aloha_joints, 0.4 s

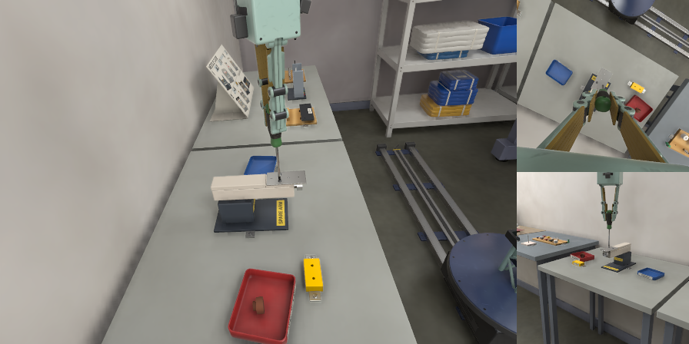R joints -9 44 82 0 54 169, 908 144 303, 0 0 -100, -35 94 0, 30. Torso joints 216. Camera 882 706 570, 11 -80 -58, -99 -6 -11
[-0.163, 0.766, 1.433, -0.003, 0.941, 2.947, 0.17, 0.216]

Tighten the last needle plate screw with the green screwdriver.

[-0.160, 0.762, 1.434, 0.007, 0.942, 2.497, 0.12, 0.216]
